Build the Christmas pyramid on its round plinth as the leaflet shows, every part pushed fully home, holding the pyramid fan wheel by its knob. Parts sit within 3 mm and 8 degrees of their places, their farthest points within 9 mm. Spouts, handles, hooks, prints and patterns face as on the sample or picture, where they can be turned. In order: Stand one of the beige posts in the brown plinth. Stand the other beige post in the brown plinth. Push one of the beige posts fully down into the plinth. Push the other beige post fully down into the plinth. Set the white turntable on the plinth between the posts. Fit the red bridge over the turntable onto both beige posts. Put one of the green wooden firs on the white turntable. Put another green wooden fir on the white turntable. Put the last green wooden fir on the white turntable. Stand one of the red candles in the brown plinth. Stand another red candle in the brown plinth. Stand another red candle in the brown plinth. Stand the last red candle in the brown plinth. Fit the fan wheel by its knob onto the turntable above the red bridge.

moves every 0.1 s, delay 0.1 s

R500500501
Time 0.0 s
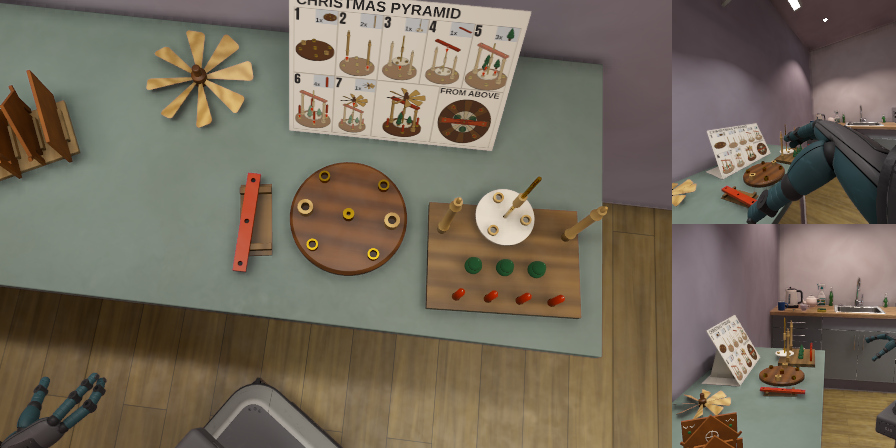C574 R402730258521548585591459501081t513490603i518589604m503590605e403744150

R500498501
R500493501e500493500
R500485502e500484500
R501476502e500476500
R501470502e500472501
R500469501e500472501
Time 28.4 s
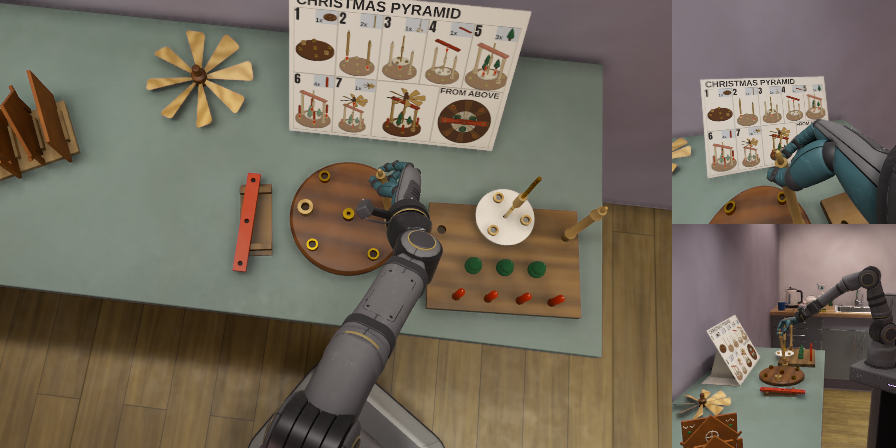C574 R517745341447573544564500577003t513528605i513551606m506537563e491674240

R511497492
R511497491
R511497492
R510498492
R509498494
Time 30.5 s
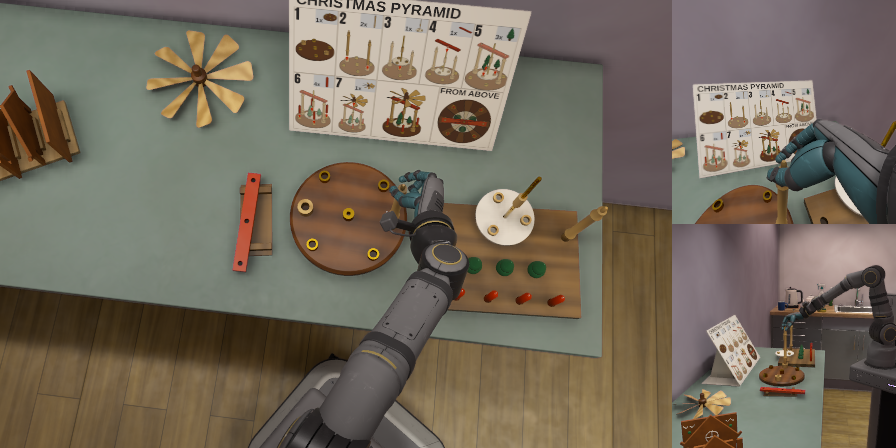C574 R524740335447573544564500577003t513528605i513551606m506537563e494672235

R504500497
R503500498
hold
hold
hold
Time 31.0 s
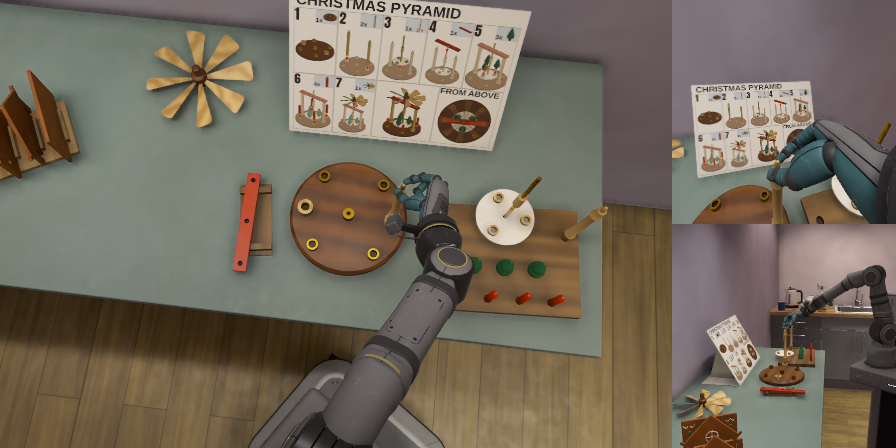C574 R526740334447573544564500577003t513528605i513551606m506537563e494672235

R500500500
R501500500
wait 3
Rt500504500i501496500
Rt500506500i501494500
Rt500506500i501494500
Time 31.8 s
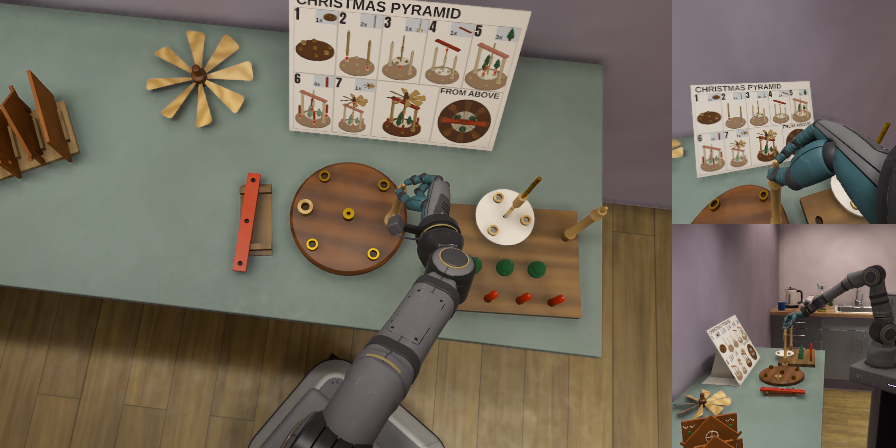C574 R526740334447573544564500577000t513531605i514548606m506537563e494672235

Rt500503499
Rt501506498i501494498m500500499
Rt501510496i502490496m500500497
R499501500t501512495i502488495
R499501500m500500497
R500502500t501513496m500500497
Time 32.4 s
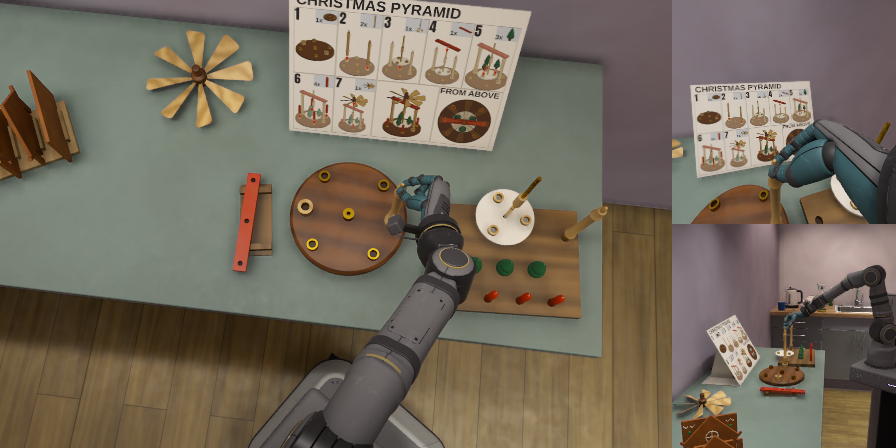C574 R526740334447573544564500577000t513532604i514547606m506537560e494672235

R500504500
R500506501m500500497
R499508501
R499508501t500511496i501489496m500500497
R499507500t500505498i500494498
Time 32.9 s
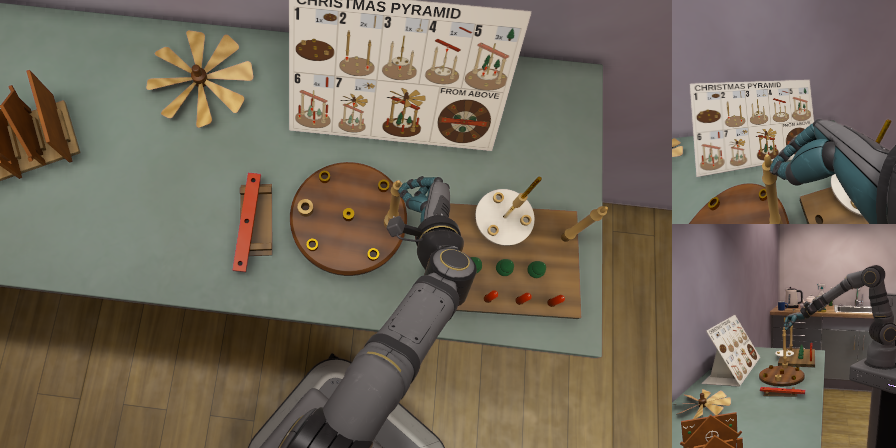C574 R526742334447573544564500577000t513536604i515544605m506537556e494673237

R500506500t500504498i500495498m500500498
R499506501t501505498i501494498m500501499
R499505501t501507497i501493497m500501499
Rt501509497i502492497m500501499
Ri502491497
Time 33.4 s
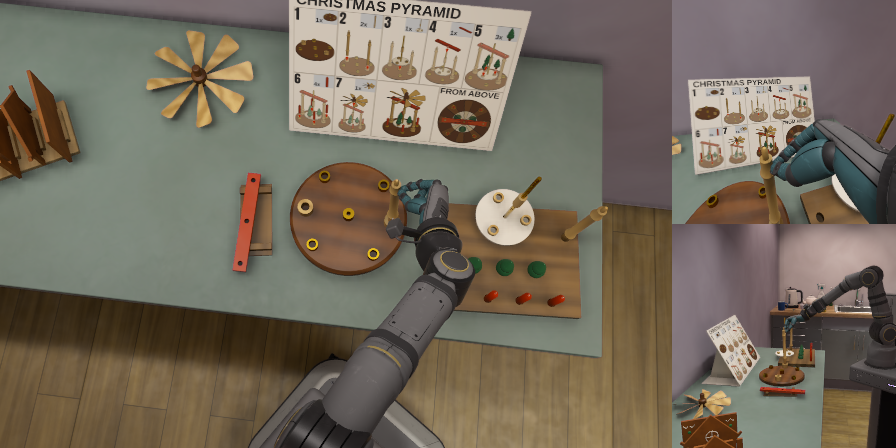C574 R526745334447573544564500577000t513535604i514543605m506538554e494673238

Rt501509497m500500499
Rt500503499i499497499m500500499
Rt500500499i500500499
R500499500t500492501i499508501m500499503
Rt500482501i499518501m500498505
R501498499t500479501i498520501m500499509
